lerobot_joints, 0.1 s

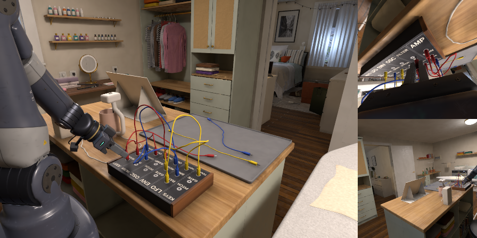R joints -37 5 136 -71 36 117, 350 64 94, 63 -23 -74, 35 93 1, 10. Torso joints 459. Base. Camera -20 -544 470, 69 64 -34, 68 -74 -1
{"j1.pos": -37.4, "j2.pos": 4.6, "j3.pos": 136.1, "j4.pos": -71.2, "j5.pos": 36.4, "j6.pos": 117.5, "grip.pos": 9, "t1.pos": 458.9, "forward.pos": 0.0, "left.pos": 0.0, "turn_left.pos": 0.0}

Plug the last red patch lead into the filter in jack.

{"j1.pos": -29.7, "j2.pos": 6.2, "j3.pos": 136.3, "j4.pos": -78.6, "j5.pos": 32.0, "j6.pos": 119.1, "grip.pos": 0, "t1.pos": 458.9, "forward.pos": 0.0, "left.pos": -0.1, "turn_left.pos": 0.0}
